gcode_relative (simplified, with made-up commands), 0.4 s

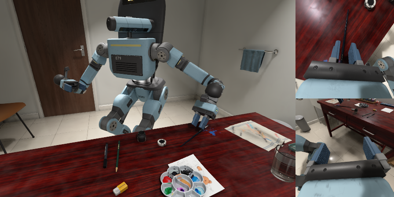R 508 -117 874, 2 98 -19, 98 1 20, 94. L 486 639 802, 61 -20 -77, -31 -95 0, 26. Camera 1135 741 1163, -82 -45 -35, -48 88 -1

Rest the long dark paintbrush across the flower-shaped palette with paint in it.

T1 G91 G1 X0.0 Y-0.1 Z0.0
T2 G91 G1 X9.1 Y-3.9 Z-26.4
